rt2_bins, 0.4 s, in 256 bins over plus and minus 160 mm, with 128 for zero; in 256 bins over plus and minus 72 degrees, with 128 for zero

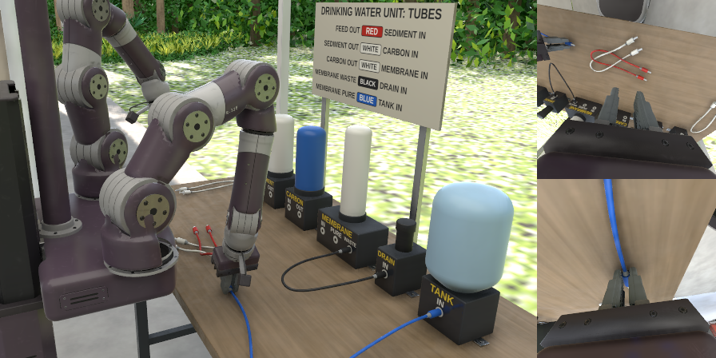R 289 -46 17, 2 40 -92, -100 4 0, 14. L 274 276 251, 22 -21 -95, 4 98 -21, 29. Base. Camera -117 -1023 636, 43 84 -32, 89 -45 2

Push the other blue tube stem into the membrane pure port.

0 131 129 138 128 128 128 254 128 128 128 128 128 128 177 128 128 128
